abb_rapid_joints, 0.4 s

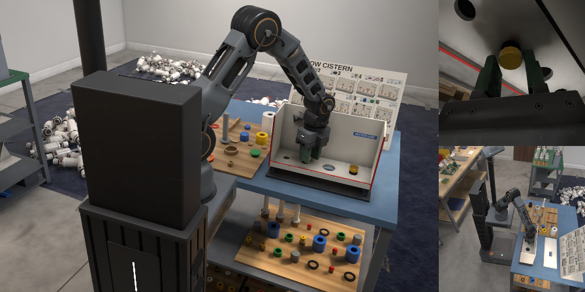R joints 42 28 111 1 41 -96, 380 -283 84, 0 0 -100, 81 -59 0, 34. Torso joints 483. Base. Camera -730 -365 701, 83 29 -48, 35 -94 3
MoveAbsJ [41.7,28.5,111.0,0.6,40.5,-96.0], vmax, fine, tool0;
g_MoveTo 33.6;
Set_torso [482.8];
Set_base [0.0,0.0,0.0];

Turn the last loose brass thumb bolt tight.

MoveAbsJ [41.5,29.2,109.7,0.5,41.3,-128.9], vmax, fine, tool0;
g_MoveTo 23.6;
Set_base [0.1,0.0,0.0];
